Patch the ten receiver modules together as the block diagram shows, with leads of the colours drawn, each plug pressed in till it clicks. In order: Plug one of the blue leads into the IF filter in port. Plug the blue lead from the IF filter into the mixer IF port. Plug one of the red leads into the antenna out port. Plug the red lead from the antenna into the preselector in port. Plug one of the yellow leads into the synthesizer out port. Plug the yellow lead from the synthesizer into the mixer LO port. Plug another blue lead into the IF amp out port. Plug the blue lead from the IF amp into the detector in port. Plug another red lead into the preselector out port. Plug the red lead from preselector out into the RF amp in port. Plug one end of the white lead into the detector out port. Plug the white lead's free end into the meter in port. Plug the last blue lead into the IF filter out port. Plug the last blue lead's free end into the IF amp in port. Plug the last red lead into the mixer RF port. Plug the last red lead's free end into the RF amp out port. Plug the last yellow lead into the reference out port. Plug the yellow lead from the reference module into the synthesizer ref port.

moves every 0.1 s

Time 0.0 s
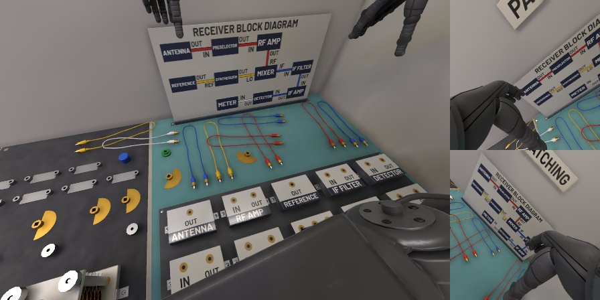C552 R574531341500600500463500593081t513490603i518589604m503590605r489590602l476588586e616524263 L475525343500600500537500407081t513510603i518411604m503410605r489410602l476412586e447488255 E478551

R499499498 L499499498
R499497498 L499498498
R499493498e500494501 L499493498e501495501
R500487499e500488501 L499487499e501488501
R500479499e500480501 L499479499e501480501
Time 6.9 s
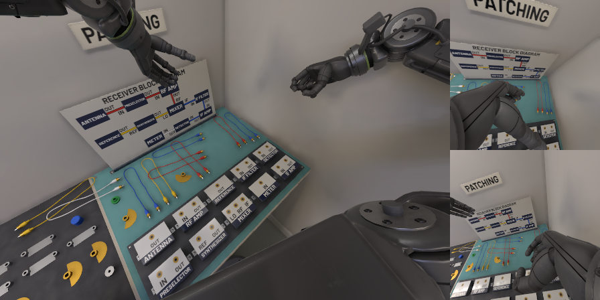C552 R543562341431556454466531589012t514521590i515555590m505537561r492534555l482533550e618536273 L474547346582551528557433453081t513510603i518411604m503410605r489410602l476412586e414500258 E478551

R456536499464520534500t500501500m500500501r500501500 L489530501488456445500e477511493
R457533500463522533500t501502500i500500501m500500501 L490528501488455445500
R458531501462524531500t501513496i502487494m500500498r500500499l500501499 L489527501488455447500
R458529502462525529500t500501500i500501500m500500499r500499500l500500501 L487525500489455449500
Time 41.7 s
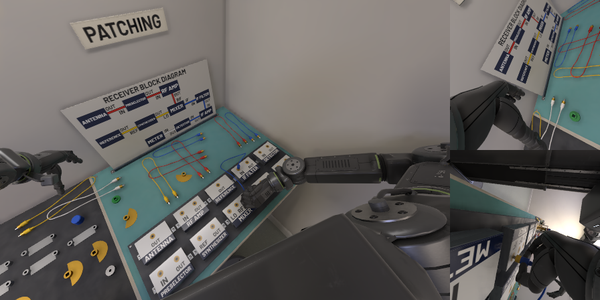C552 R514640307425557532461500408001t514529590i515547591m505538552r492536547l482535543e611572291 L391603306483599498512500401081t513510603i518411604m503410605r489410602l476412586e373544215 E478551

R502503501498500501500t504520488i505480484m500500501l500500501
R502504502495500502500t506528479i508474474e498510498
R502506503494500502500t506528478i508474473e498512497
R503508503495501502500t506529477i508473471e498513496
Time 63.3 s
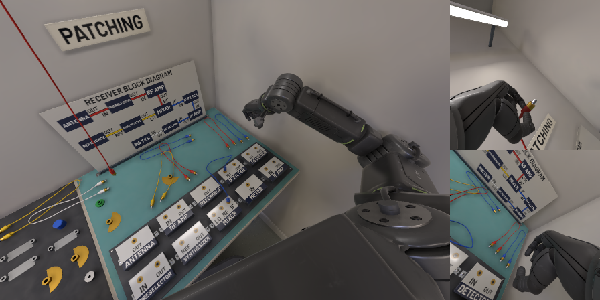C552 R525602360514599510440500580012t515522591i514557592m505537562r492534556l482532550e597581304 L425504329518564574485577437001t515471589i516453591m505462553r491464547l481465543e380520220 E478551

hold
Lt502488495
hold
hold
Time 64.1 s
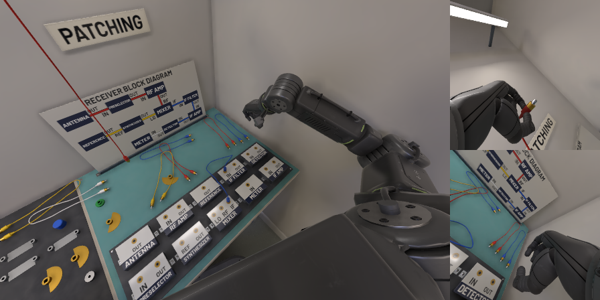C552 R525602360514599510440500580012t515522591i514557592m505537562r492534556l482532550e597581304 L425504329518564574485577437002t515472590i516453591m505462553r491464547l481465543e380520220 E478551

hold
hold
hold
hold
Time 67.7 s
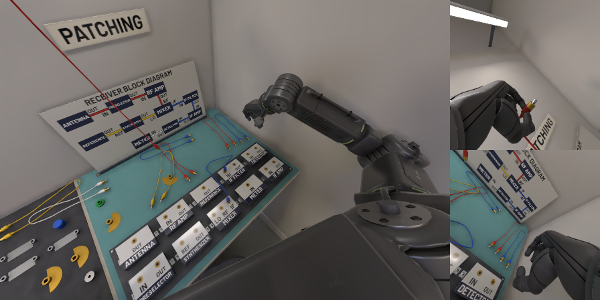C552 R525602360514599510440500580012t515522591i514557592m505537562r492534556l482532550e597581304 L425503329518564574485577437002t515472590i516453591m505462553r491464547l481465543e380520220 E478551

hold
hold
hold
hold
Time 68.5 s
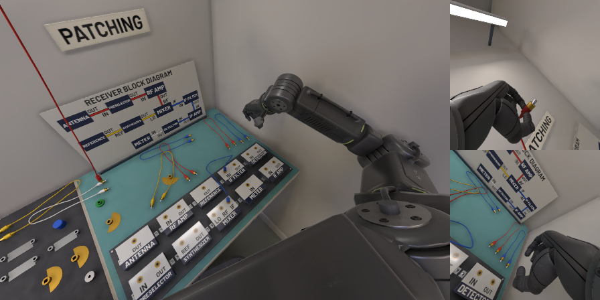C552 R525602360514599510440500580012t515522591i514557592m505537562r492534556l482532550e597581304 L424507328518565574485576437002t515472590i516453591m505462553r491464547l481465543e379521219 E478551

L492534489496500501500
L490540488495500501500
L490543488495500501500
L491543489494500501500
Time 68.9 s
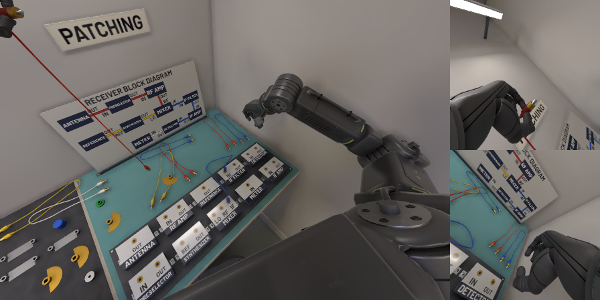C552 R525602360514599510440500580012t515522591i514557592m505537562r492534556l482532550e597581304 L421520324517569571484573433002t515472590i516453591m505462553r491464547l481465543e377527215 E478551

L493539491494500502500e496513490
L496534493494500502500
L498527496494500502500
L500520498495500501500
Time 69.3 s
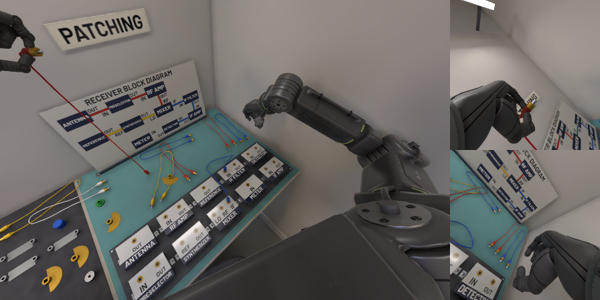C552 R525602360514599510440500580012t515522591i514557592m505537562r492534556l482532550e597581304 L420531323516574566483568428002t515472590i516453591m505462553r491464547l481465543e375531212 E478551

L500514499496500501500
L500510500497500501500
L501508500497500501500
L501507500497500501500
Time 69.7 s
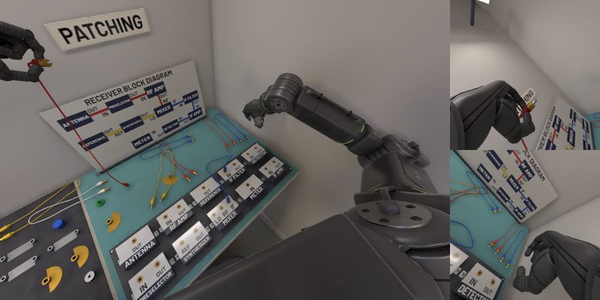C552 R525602360514599510440500580012t515522591i514557592m505537562r492534556l482532550e597581304 L419535323515576563482565426002t515472590i516453591m505462553r491464547l481465543e375532212 E478551

L501507500
L501507501498500501500
L502507505498500500500
L503507511497500500500
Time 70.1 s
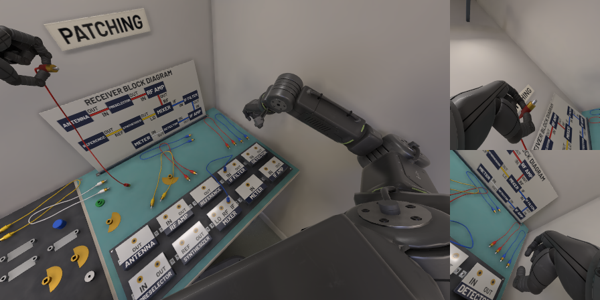C552 R525602360514599510440500580012t515522591i514557592m505537562r492534556l482532550e597581304 L420538324514578561482563424002t515472590i516453591m505462553r491464547l481465543e375532213 E478551

L506508519497500501500
L507510527497500501500
L509514534496500501500
L510518539494500501500e511485542
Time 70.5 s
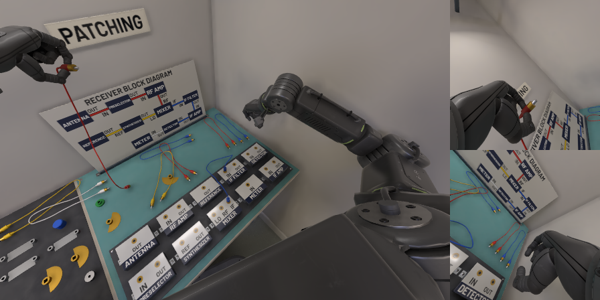C552 R525602360514598510440500580012t515522591i514557592m505537562r492534556l482532550e597581304 L422542333514581557481559421002t515472590i516453591m505462553r491464547l481465543e377529222 E478551

L511525543492500502500e515485547
L512531544490500503500e518487550
L512540544488499503500e520493552
L511545541487499504500e522498553
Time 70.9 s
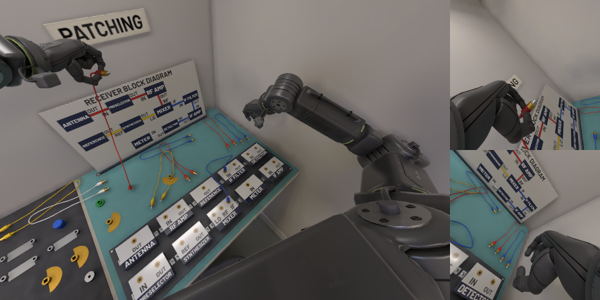C552 R525602360514598510440500580012t515522591i514557592m505537562r492534556l482532550e597581304 L425553348512588547480548415002t515472590i516453591m505462553r491464547l481465543e382525237 E478551

L509547537487500504500e522502549
L508543531488500503500
L506534523490500502500
L504524515493499502500
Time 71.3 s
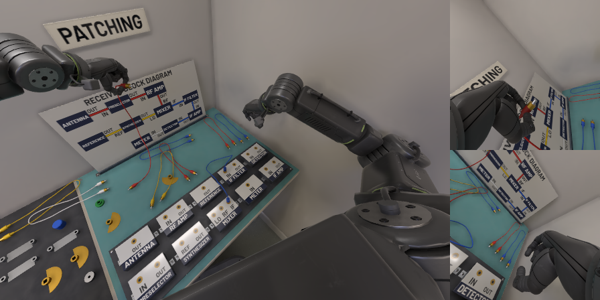C552 R525602359514599510440500580012t515522591i514557592m505537562r492534556l482532550e597580304 L428567357509594534479535409002t515472590i516453591m505462553r491464547l481465543e388526251 E478551

L502513507
hold
hold
L499500498500500500500
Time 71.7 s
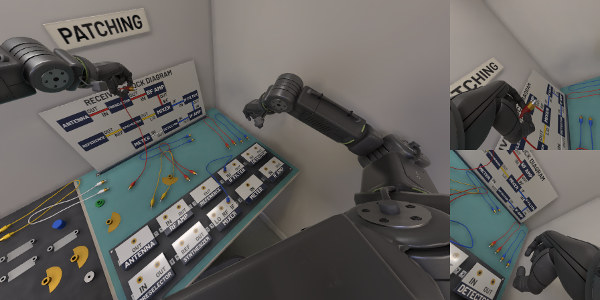C552 R525602359514599510440500580012t515522591i514557592m505537562r492534556l482532550e597580304 L428569359507594533479533408002t515472590i516453591m505462553r491464547l481465543e390526255 E478551

hold
hold
L500499499
hold
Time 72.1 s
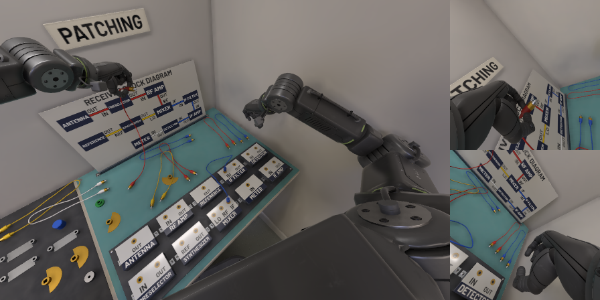C552 R525602359514599510440500580012t515522591i514557592m505537562r492534556l482532550e597580304 L428569359508594532479533408002t515472590i516453591m505462553r491464547l481465543e390527255 E478551

hold
hold
hold
hold
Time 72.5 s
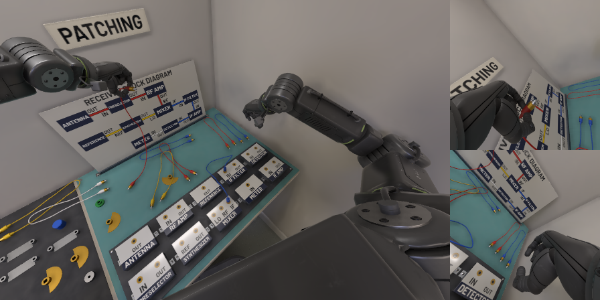C552 R525602359514599510440500580012t515522591i514557592m505537562r492534556l482532550e597580304 L428569359508594532479533408002t515472590i516453591m505462553r491464547l481465543e390527255 E478551

hold
hold
hold
hold
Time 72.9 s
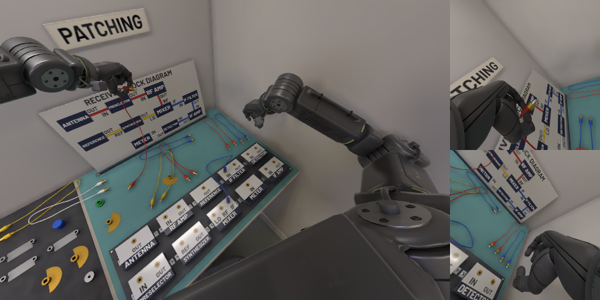C552 R525602359514599510440500580012t515522591i514557592m505537562r492534556l482532550e597580304 L428569359508594532479533408002t515472590i516453591m505462553r491464547l481465543e390527255 E478551

hold
hold
hold
hold
Lt503488494
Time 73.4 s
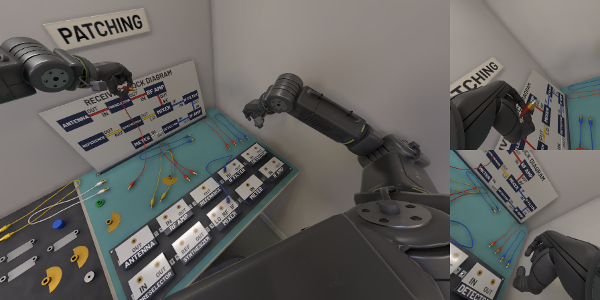C552 R525602359514599510440500580012t515522591i514557592m505537562r492534556l482532550e597580304 L428569359508594532479533408002t515472590i516453591m505462553r491464547l481465543e390527255 E478551

B499503499
B496512495
B492526488
B487540481
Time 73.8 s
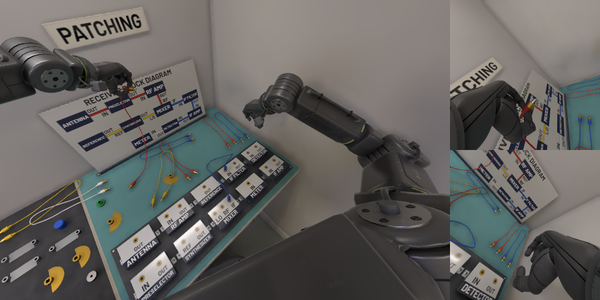C552 R524602359513599510440500580012t515522591i514557592m505537562r492534556l482532550e595580302 L427569358507595532479533408002t516472590i516453590m505462553r491464547l481465543e388526253 E478551

B484551477
B482558475
B482560474
B482556474
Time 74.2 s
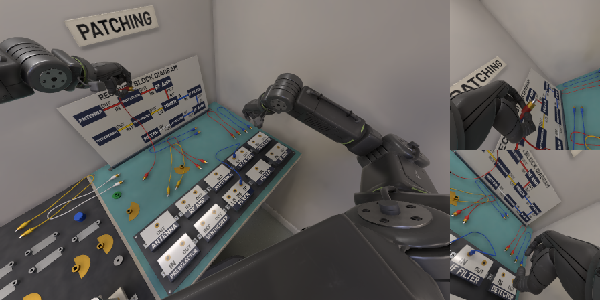C552 R524602359514598510440500580012t515522591i514557592m505537562r492534556l482532550e595581301 L427569359508594533479533408002t516472590i516453590m505462553r491464547l481465543e388527254 E478551

B485549477
B488538483
B492525489
hold
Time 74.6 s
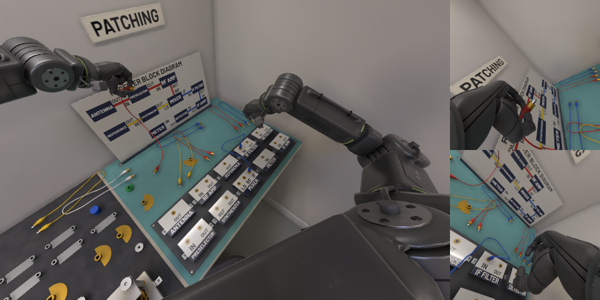C551 R525602360514598510440500580012t515522591i514557592m505537562r492534556l482532550e599581305 L428569360508594533479533408002t516472590i516453590m505462553r491464547l481465543e392527256 E478551

hold
hold
hold
hold
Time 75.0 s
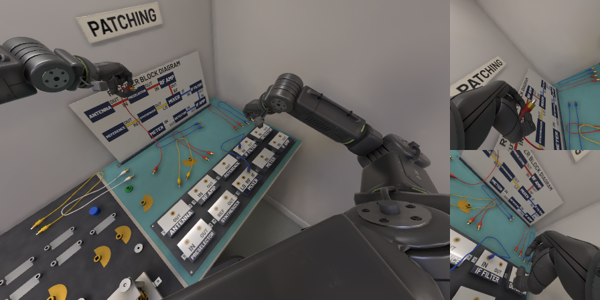C552 R525602359514599510440500580012t515522591i514557592m505537562r492534556l482532550e596580303 L428569359507594532479533408002t516472590i516453590m505462553r491464547l481465543e389527254 E478551

hold
hold
hold
hold
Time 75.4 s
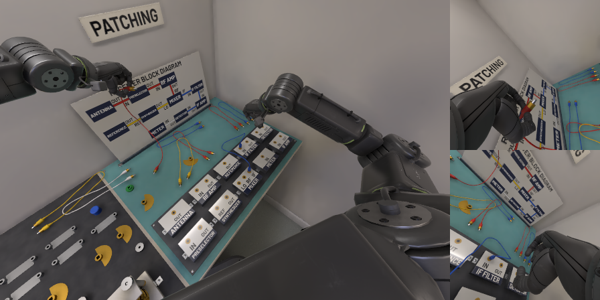C552 R525602359514598510440500580012t515522591i514557592m505537562r492534556l482532550e598581304 L428569359508594532479533408002t516472590i516453590m505462553r491464547l481465543e390527255 E478551

hold
hold
hold
hold
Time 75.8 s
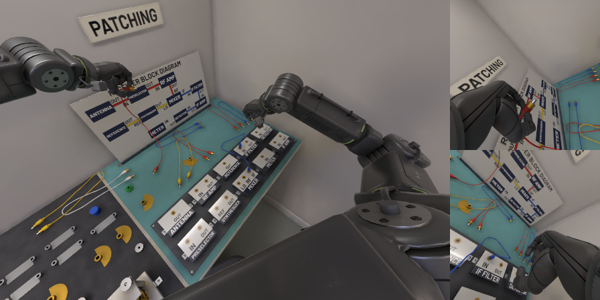C552 R525602359514599510440500580012t515522591i514557592m505537562r492534556l482532550e597580304 L428569359508594532479533408002t516472590i516453590m505462553r491464547l481465543e390527255 E478551

hold
L502504494500502502500
L505509489500505505500
L510518479500511509500
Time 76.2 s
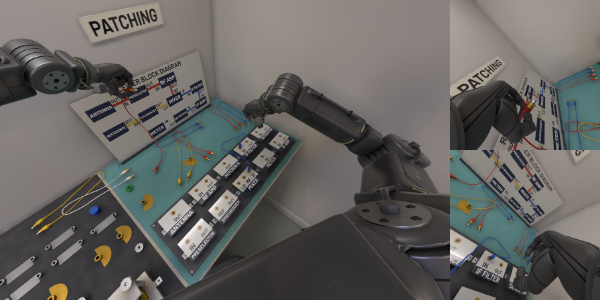C552 R525602359514599510440500580012t515522591i514557592m505537562r492534556l482532550e597580304 L428570358506594532476533409002t516472590i516453590m505462553r491464547l481465543e390527254 E478551

L515526470500516513500
L519536460502521518500
L523544453505524521500e488510487
L525549449506528523500
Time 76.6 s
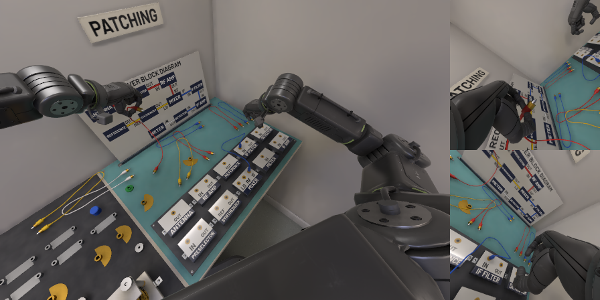C552 R525602359514599510440500580012t515522591i514557592m505537562r492534556l482532550e597580304 L434581347496594534453528417002t516472590i516453590m505462553r491464547l481465543e386529250 E478551

L527551447506530523500
L527552445508531523500
L526553445510532522500
L525553444514533520500
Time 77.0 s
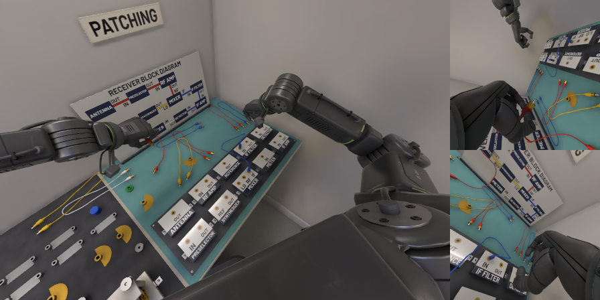C552 R525602359514599510440500580012t515522591i514557592m505537562r492534556l482532550e597581304 L442598330485587546421518441002t516472590i516453590m505462553r491464547l481465543e381537246 E478551

L525553444516533518500
L525552444518533516500
L524551445520533515500
L521549449520531512500
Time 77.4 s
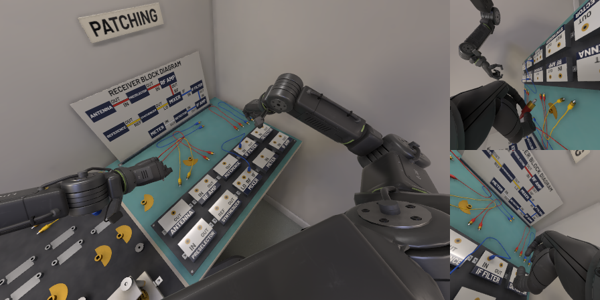C552 R525602360514599510440500580012t515522591i514557592m505537562r492534556l482532550e597581304 L450615313490573567403508477002t516472590i516453590m505462553r491464547l481465543e377554239 E478551

L518547455518528509500
L514541465514522506500
L510535474510516504500
L506526485506509502500
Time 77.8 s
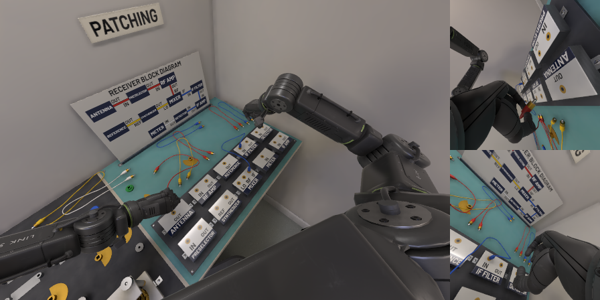C552 R525602360514599510440500580012t515522591i514557592m505537562r492534556l482532550e597581304 L456628301505559580400501505002t516472590i516453590m505462553r491464547l481465543e376569231 E478551

L503517492
L501510497
hold
Lt501488495
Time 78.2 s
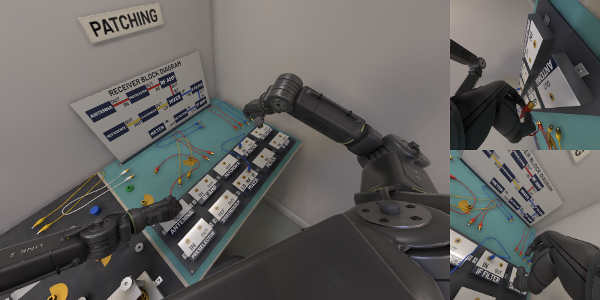C552 R525602360514599510440500580012t515522591i514557592m505537562r492534556l482532550e597581304 L457633300507558581400500509002t516472590i516453590m505462553r491464547l481465543e376573229 E478551

L500500499
hold
hold
L498507501
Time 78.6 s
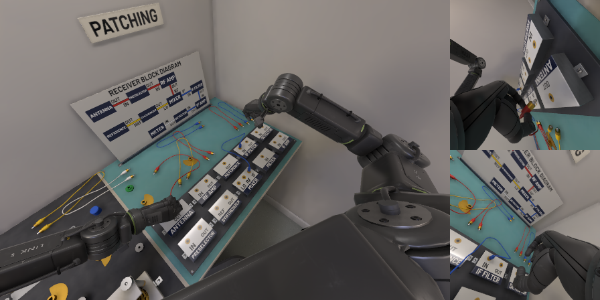C552 R525602360514599510440500580012t515522591i514557592m505537562r492534556l482532550e597581304 L457633300507558581400500509002t516472590i516453590m505462553r491464547l481465543e376573229 E478551

L497514503501501500500
L497517503
L498514500
L499510498500500500500
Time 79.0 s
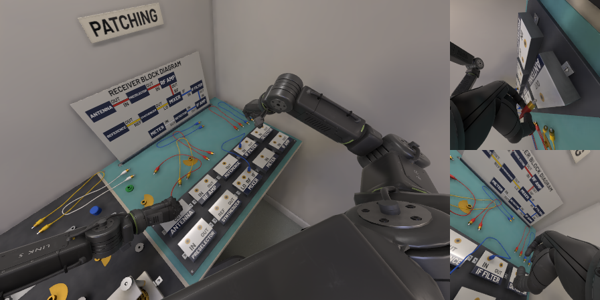C552 R525602360514599510440500580012t515522591i514557592m505537562r492534556l482532550e597581304 L456638301508557582400500509002t516472590i516453590m505462553r491464547l481465543e377577228 E478551

L500507497
L499505497
L499504498
L498503498
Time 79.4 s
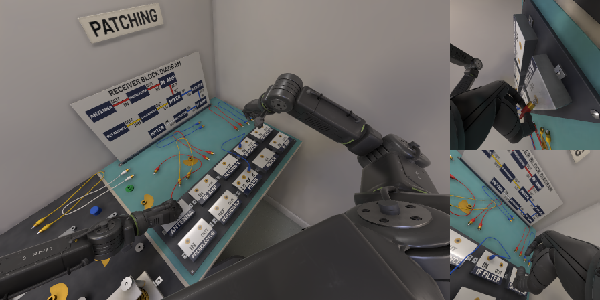C552 R525602360514599510440500580012t515522591i514557592m505537562r492534556l482532550e597581304 L456640300508557582400500509002t515472590i516453590m505462553r491464547l481465543e378578228 E478551

hold
L499501496
L499500493
L499500491
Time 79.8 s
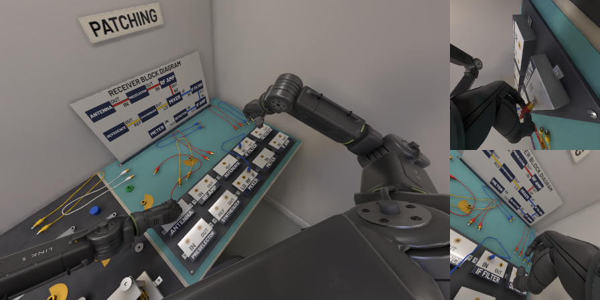C552 R525602360514599510440500580012t515522591i514557592m505537562r492534556l482532550e597581304 L455640300508557582400500509002t515472590i516453591m505462553r491464547l481465543e377578227 E478551

L499500490
L499500489
L499501489t502487494
L499501490
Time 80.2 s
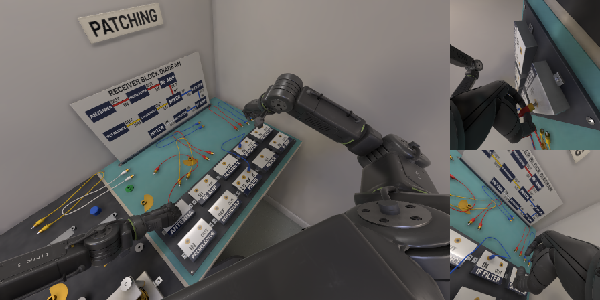C552 R525602360514599510440500580012t515522591i514557592m505537562r492534556l482532550e597581304 L455640297508557582400500509002t515471590i516453591m505462553r491464547l481465543e377578225 E478551

L499502491
hold
hold
hold
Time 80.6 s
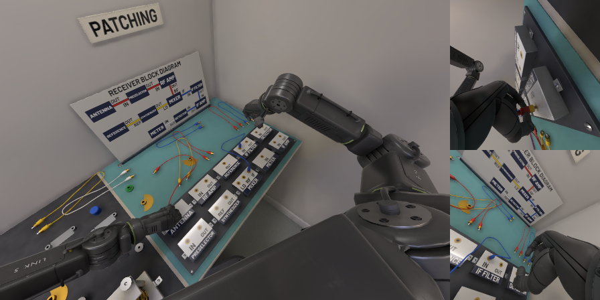C552 R525602360514599510440500580012t515522591i514557592m505537562r492534556l482532550e597581304 L455640295508557582400500509001t514470590i515452591m505462553r491464547l481465543e377579223 E478551

Lt502489494i503513491
Lt502487493i503515492
hold
hold
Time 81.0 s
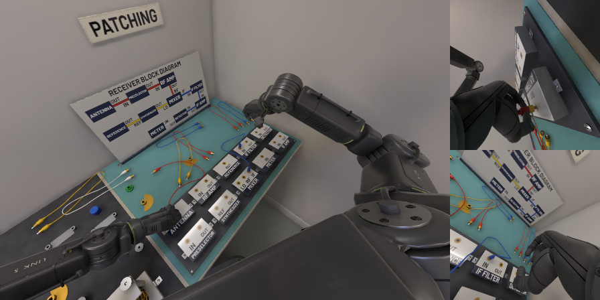C552 R525602360514599510440500580012t515522591i514557592m505537562r492534556l482532550e597581304 L455640295508557582400500510001t514470590i515452592m505462553r491464547l481465543e377579223 E478551

L497502499500500498500t503483490i504518488
L497504500500500496500t505475481i507525478r500500501
L496506501499499494500t506471476i508528472
L496508501499499495500t506471476
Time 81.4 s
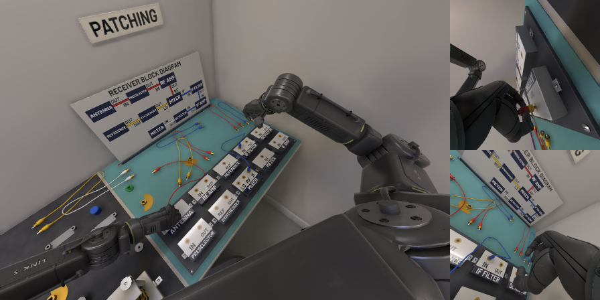C552 R525602360514599510440500580012t515522591i514557592m505537562r492534556l482532550e597581304 L455640296510557582401504509000t514469589i515451592m505462553r491464548l481465543e377580221 E478551

L496508500r500500499
L497509500500500498500
L498509499
L498509499
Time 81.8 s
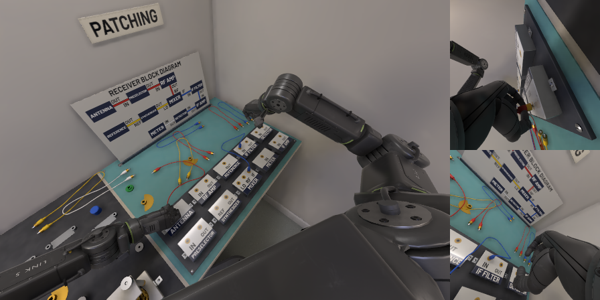C552 R525602360514599510440500580012t515522591i514557592m505537562r492534556l482532550e597581304 L454642296512557581401507509000t512466588i515448591m505462553r491464547l481465543e378582220 E478551

L498508499
L497508498
L497505498
hold
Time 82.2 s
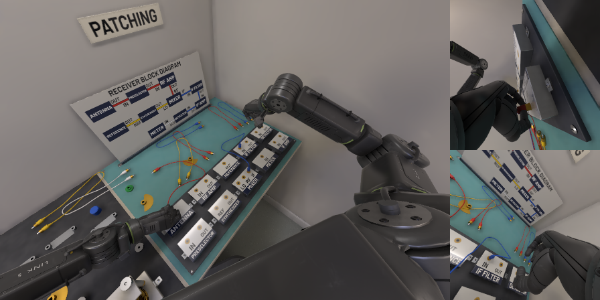C552 R525602360514599510440500580012t515522591i514557592m505537562r492534556l482532550e597581304 L454643296512557581401507509000t512465588i515448591m505462553r491464547l481465543e378583219 E478551

hold
L500501500
L502498502t508476479i508531474
L502497502t506483487i506526482m500500502r500500501l501500501
L502497501501501500500t503497498i502510495m500501503r500501503l501501502
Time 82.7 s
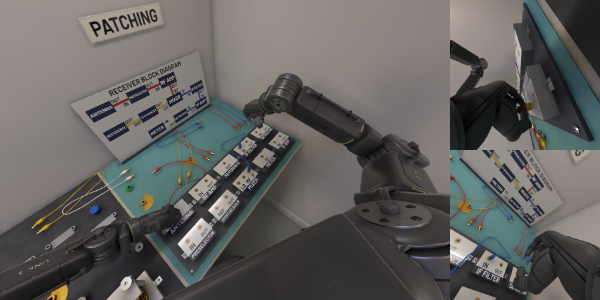C552 R525602360514599510440500580012t515522591i514557592m505537562r492534556l482532550e597581304 L455642297512557581401507509000t513465588i515448591m505462553r491464547l481465543e378583220 E478551

Lt501510502i499497500m500501508r500503506l501502506
Lt501513503i499494500m500501505r500502506l500501504
L499500500500500500500t501512503i499493500m500500504
Lt500506500m500500504r500500503l500500501
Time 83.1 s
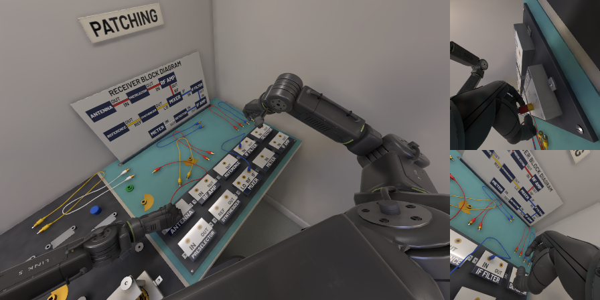C552 R525602360514599510440500580012t515522591i514557592m505537562r492534556l482532550e597581304 L455642297512556582401507510012t515478591i514444591m505464559r492467554l482467548e378583220 E478551

L500500501t500500499i500499500l500500501
Li500501500m500499505l500500501
L501500500t500499500m500499505l500500501
R499500499 L500499499m499499506
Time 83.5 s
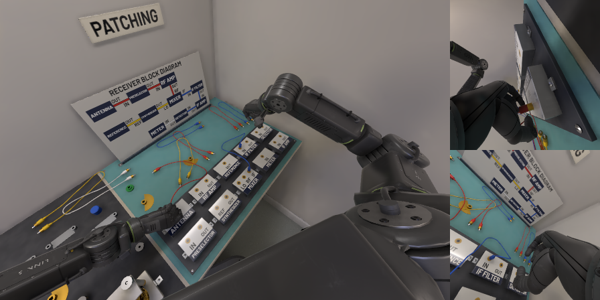C551 R525602360514598510440500580012t515522591i514557592m505537562r492534556l482532550e597581305 L455642297512557582401507510013t514478590i514443591m506464561r492467556l482467549e378583220 E478551

R493501498502500501500e499499502 L500496497l501501501
R485503496505499502500e498499503 L500492495
R470506493512499505500e496498505 L499484490499498500500
R455509488518498508500e491503507 L496475487498495500500
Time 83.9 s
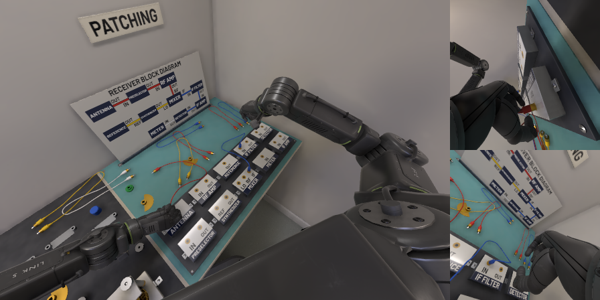C552 R520603359512598515440495580012t515522591i514557592m505537562r492534556l482532550e596580305 L455640295512557581401507509013t514478590i514443591m505463566r492467556l482468550e377581219 E478551

R438512484521497513500e479518509 L491463491495489500500m500500499
R427514481520496515500e465534509 L485454502492482500500m500500498
R420515482514495515500e450543511 L476447525488474500500e491452520
R418515483506494513500 L468444544485468499500m500500498e494448531
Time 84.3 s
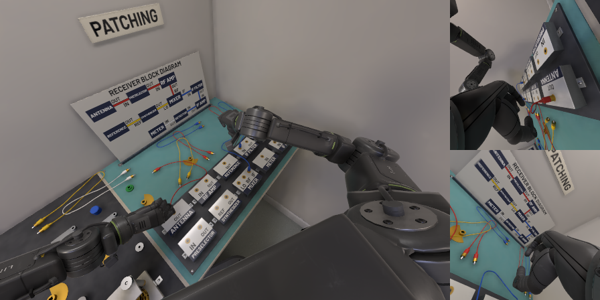C552 R502606356499594535440472575012t515522591i514557592m505537562r492534556l482532550e587588309 L451628294501562579400508496013t514478590i514443591m505463564r492467556l482468550e374569219 E478551

R417515484500493511500 L462447548483464498500
R417515485497493509500 L460452538483462496500
R417515484497492508500 L457463520484461494500
R417515483496492507500 L454472505485460492500
